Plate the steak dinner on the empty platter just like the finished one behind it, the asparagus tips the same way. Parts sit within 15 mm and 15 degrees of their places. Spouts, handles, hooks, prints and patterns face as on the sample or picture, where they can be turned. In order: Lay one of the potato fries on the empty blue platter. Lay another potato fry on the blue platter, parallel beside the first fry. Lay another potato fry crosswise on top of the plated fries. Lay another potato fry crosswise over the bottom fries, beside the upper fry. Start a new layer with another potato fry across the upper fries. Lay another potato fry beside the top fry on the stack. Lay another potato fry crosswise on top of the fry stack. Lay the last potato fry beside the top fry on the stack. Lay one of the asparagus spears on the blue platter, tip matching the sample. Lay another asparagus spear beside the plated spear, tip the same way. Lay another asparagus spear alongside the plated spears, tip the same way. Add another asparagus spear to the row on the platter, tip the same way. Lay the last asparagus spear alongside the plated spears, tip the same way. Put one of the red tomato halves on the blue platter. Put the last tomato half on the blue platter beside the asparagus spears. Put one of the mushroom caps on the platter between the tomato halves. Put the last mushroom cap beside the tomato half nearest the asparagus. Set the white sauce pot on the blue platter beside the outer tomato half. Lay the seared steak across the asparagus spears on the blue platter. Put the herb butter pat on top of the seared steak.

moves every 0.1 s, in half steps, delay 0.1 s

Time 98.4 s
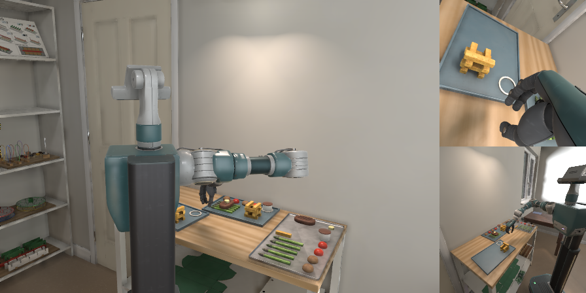C513 R492646598500600501446499584025t515527624i524567625m506566625r490541563l478540558e568576526

R597500476500540500500
R595500476500538500500r500499501e510470426
R593500474500538500500r500499501l501499501
R593500476500538500500
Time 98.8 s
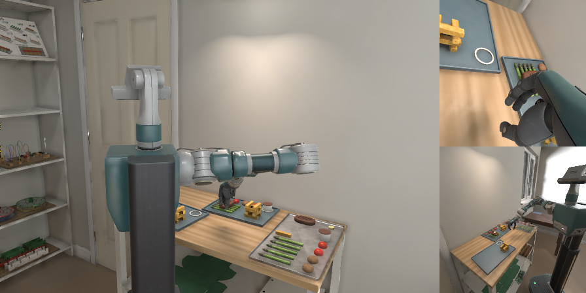C513 R510646594500600500468499595025t515527624i524567625m506566625r490541565l478540559e571568511

R593500474500538498500
R593500476500538498500
R595500476500538500500
R599500475500540500500
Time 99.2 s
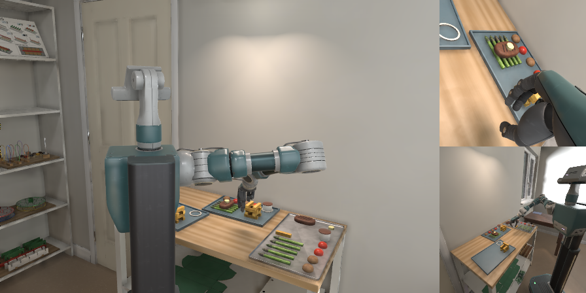C513 R531646588500600500497500600025t515527624i524567625m506566625r490540566l479539560e571563498

R605506474498540500500e495488454
R607510473498538500500e495494460
R613522472500538500500
R613534472500536500500
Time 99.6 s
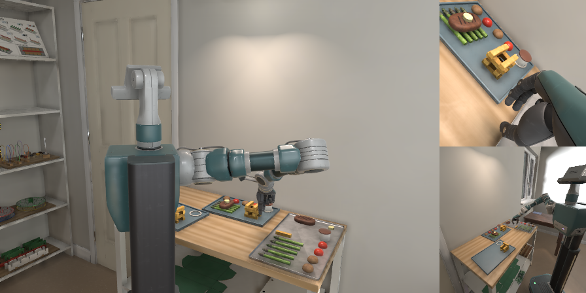C513 R550647584500600500521500598025t515527624i524567625m506566625r490540566l479539560e570560489

R599552475500532498500
R576566482500526498500
R543566490500518500500
R519552495500512500500
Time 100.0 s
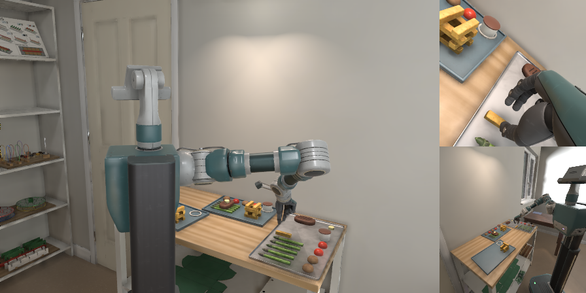C513 R573657578500600500545500589025t515527624i524567625m506566625r490540566l479539560e570562487

R502530500
hold
hold
R498498499
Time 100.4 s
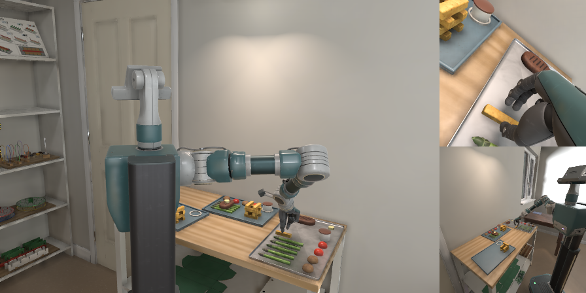C513 R575664578500600500549500587025t515527624i524567625m506566625r490540566l479539560e571565489

hold
hold
hold
R496498501
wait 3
